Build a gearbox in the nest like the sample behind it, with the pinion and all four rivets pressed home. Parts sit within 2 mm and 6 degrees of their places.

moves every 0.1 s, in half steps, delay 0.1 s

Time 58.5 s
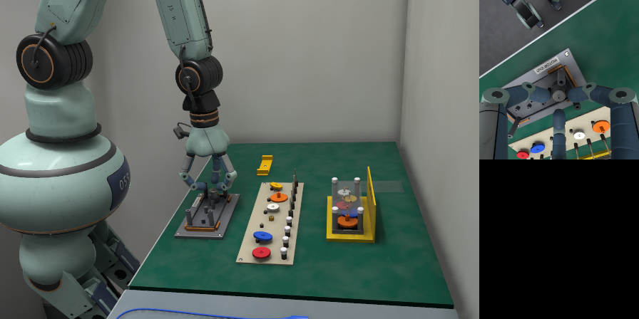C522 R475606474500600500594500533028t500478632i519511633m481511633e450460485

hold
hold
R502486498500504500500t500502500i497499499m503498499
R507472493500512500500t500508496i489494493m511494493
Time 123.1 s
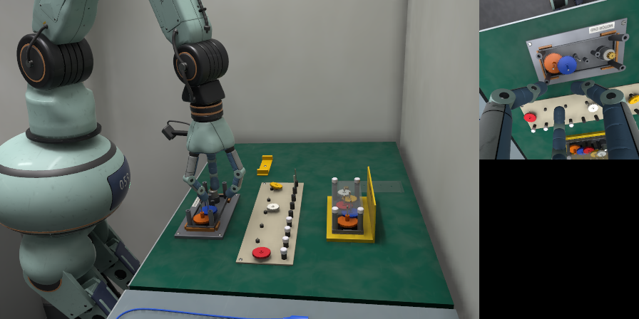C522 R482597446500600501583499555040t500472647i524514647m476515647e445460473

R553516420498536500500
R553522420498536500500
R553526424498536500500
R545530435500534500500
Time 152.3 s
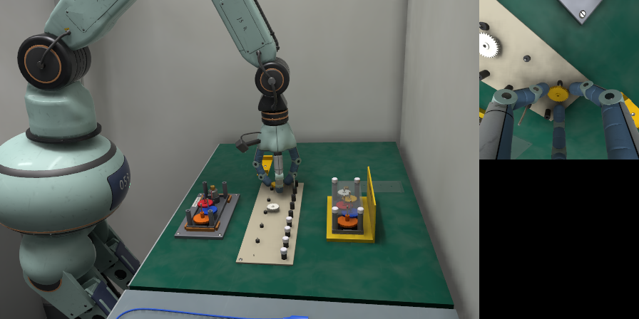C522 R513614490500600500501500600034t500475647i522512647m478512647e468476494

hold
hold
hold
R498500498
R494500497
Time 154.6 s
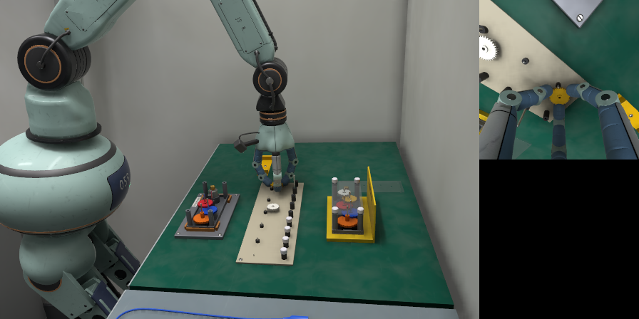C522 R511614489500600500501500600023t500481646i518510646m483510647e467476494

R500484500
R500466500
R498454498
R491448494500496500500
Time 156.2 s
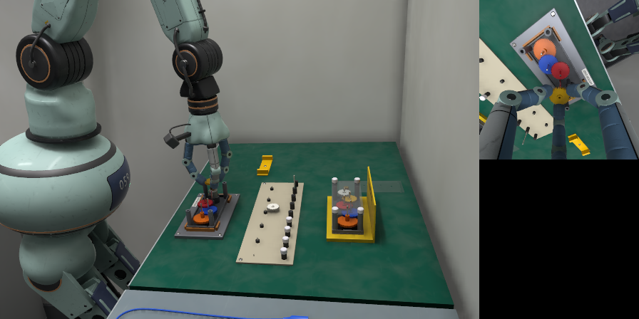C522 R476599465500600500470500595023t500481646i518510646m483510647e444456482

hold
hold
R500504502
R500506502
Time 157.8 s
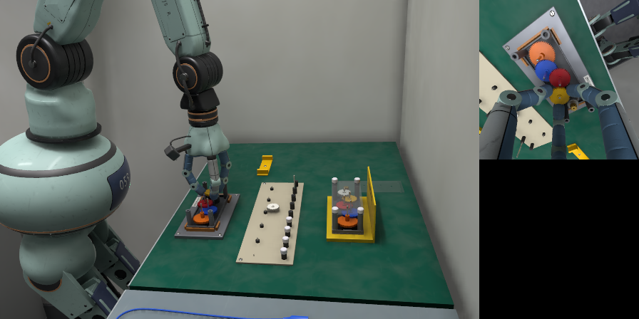C522 R475605465500600499470500595023t500481646i518510646m483509646e449460480

R500514500
hold
hold
hold
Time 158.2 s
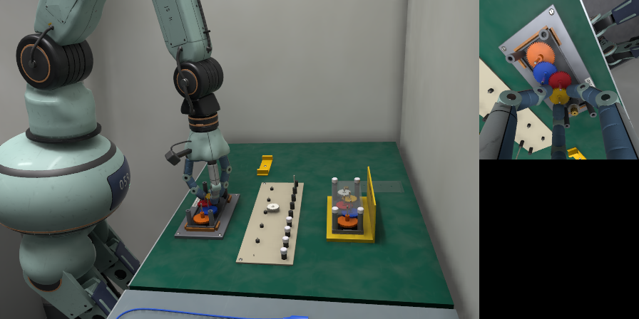C522 R475606466500600499470500595023t500481646i517511646m482509646e450462480

Rt500502499i498498499m504498498
Rt500499500i500499500m501500500
Rt500498500i502501500m498501500
Rt500497500i503502500m497502500
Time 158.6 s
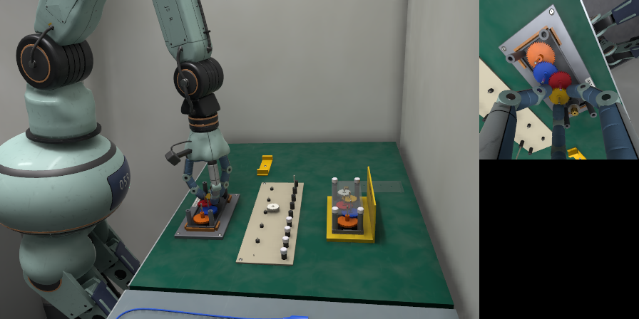C522 R475607466500600499470500595025t500479646i518511646m481510647e450462480

hold
hold
Ri503501501
Ri503501501
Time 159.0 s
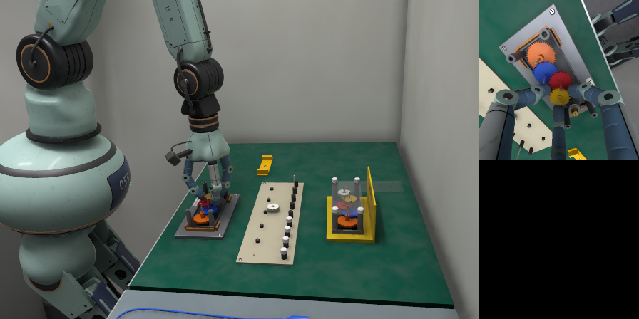C522 R475607465500600499470501595030t500477646i519512645m479511647e451462480

R500498502
R500490500i503502502
R500480500t500499500i501501501
R500474500m500501500
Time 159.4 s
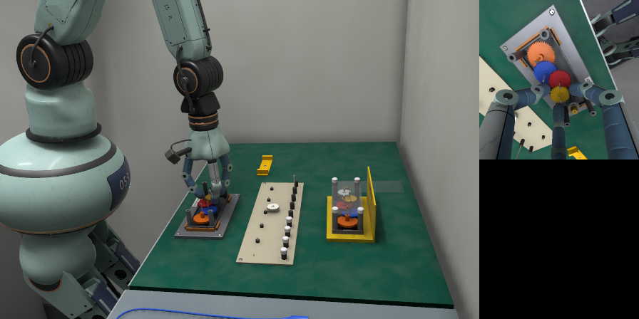C522 R475604466500600499470501595032t500477646i522513647m479511647e449460481

R500476500t500499500i499499500
R500480500
R500490500
R500496500
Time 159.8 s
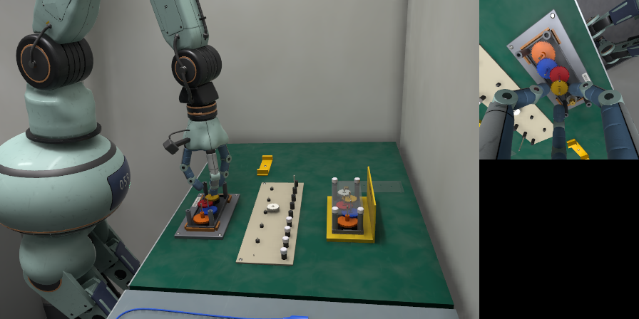C522 R475600466500600499470501595032t500476646i521512647m479512647e445457482

hold
hold
R504490501500506498500t500504500i496497500m504498500
R511478504500512498500
R529476509500520500500t500504500i496497500m504498500
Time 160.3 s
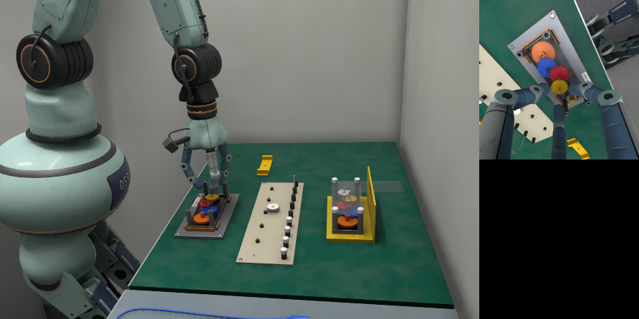C522 R476599466501600500473501596028t500478646i519511647m480511647e444456483

R550480515500528502500t500504500i495498500m505497500
R563486520500532500500t500504500i496498500
R571492523500534500500t500503499i495497498m505497498
R575496524500534500500t500511495i485491492m514492492
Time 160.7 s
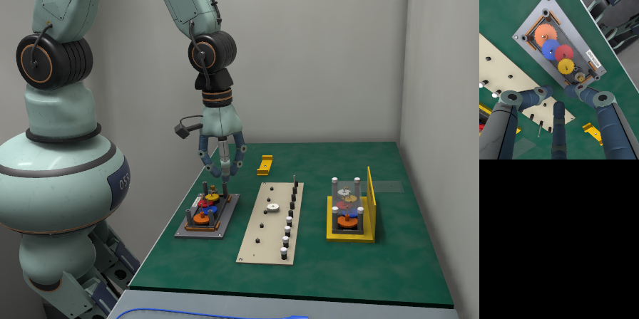C522 R487595469500600499494501600017t500483646i514508647m485508647e447457486

R577500524500534498500t500503499i495497498m505497498
R579504525500534498500t500507497i491495495m510495495
R577506524502534500500t500495503i507505504m494504504
R575510524502532500500
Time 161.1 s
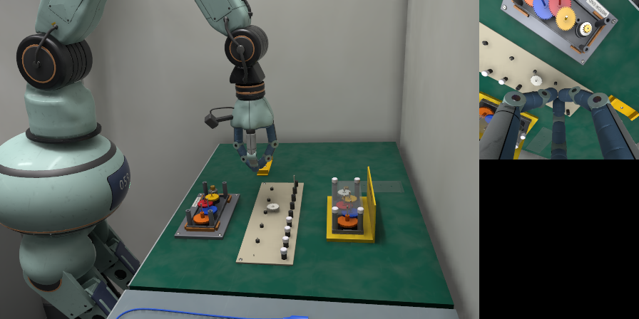C522 R504595475500600499520501598001t500490644i506503643m493503643e455463488

R571514523500532498500
R558518519500530498500
R544522514500528498500
R527522507500520498500
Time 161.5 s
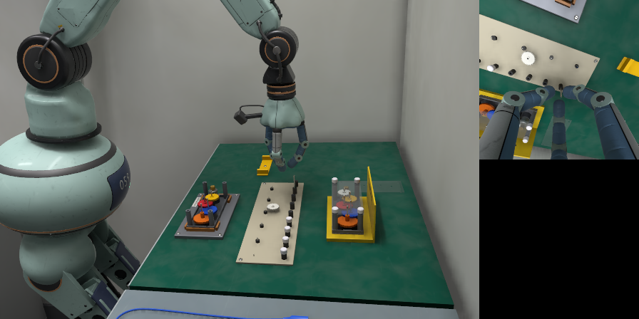C522 R518598480500600500542500591014t500484646i513508646m487507646e463470490

R513518505500512498500
hold
R500502500
hold
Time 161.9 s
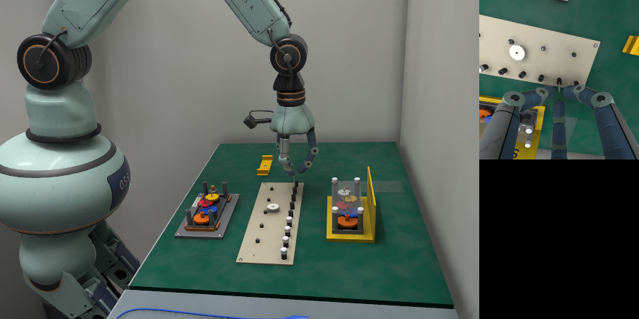C522 R521601481501600500549500587014t500484646i513508647m487507646e464472490

hold
R500506500
R498514500
R498518500
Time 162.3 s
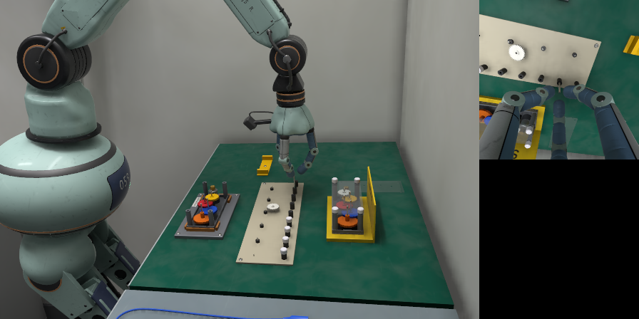C522 R521602480501600500549500587014t500484646i513508647m487507646e465473490

R500518500
R500514500
R500512500
hold
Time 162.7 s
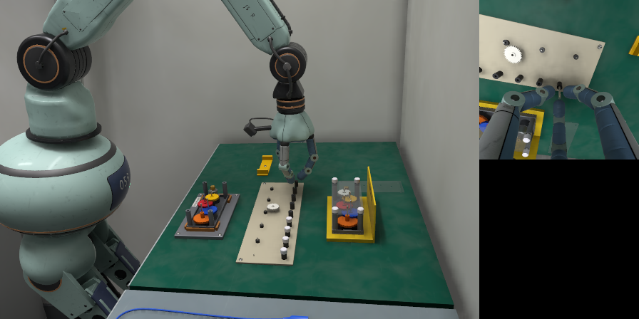C522 R521606480501600500549500587014t500484646i513508647m487507646e467475489

hold
hold
Rt500505500i496497500m504498500
hold
Rt500505500i496497500m504497500
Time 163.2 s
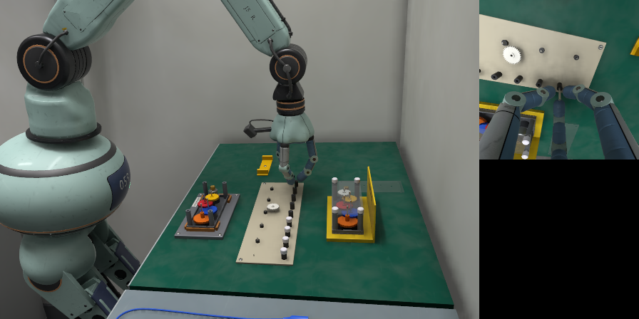C522 R521606480501600500549500587009t500488647i511506647m489506647e467475489

Rt500505500i495497500m504497500
Rt500505500i495498500m504497500
Rt500505500i495497500m505498500
Rt500501499i497499498m503499498
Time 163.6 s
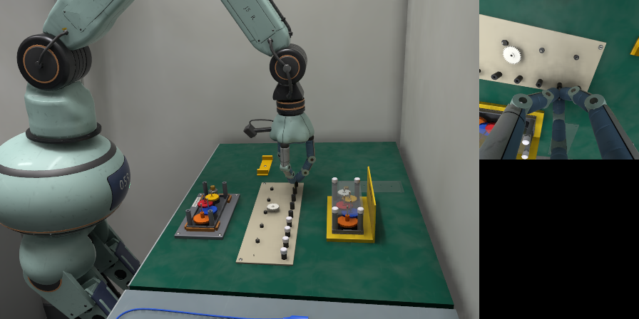C522 R521606480501600500549500587000t500493647i507504648m492504648e467475489

Rt500502498i496497497m504498497
hold
Ri497498498
hold
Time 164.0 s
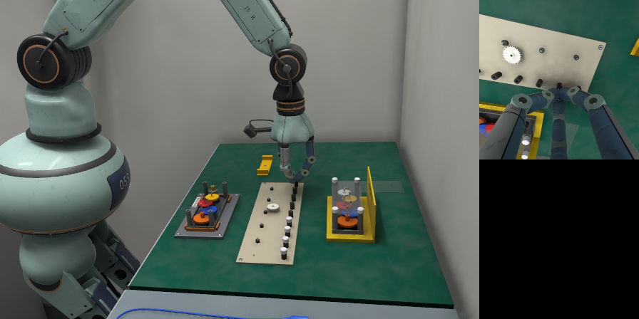C522 R521606480501600500549500587000t500492646i507504647m493504646e467475489

R500490500
R500474500
R487458495
R461448489
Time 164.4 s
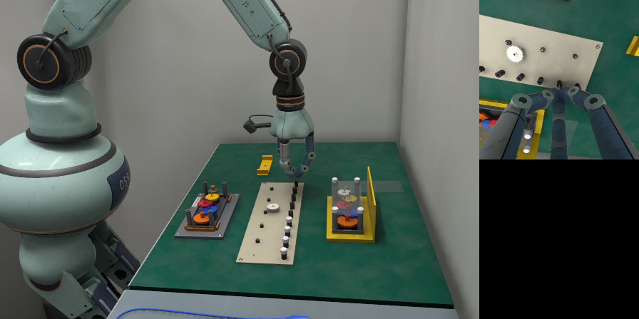C522 R520601480501600500549500587000t500492646i507504647m493504646e464472490

R436448482500502502500
R417454477
R405464472
R403472472
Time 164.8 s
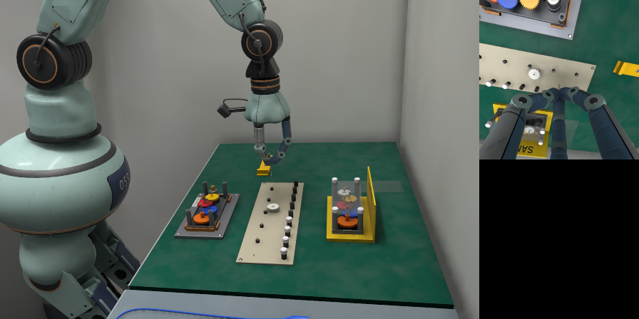C522 R503591475501600500550500587000t500492646i507504647m493504646e450460489

R405482472500502500500
R415492476
R432502481
R457512488
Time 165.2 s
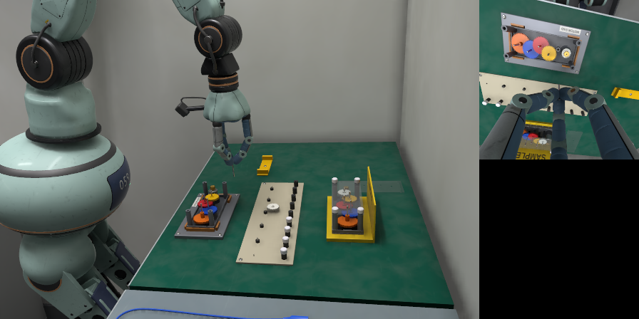C522 R484589470501600500551499586000t500492646i507504647m493504646e440453487

R479514492
R492508497
hold
hold
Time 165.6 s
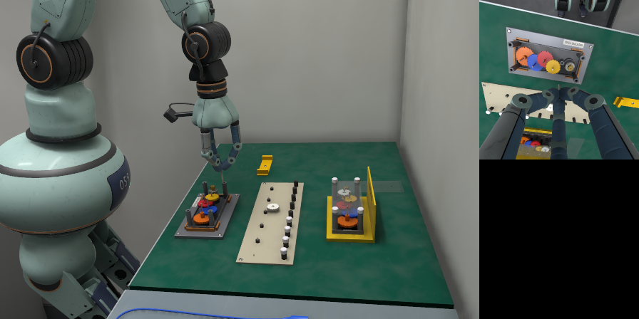C522 R481591469501600500551500586000t500492646i507504647m493504646e440453486

R481504505
R462510507
R460520507
R471528505
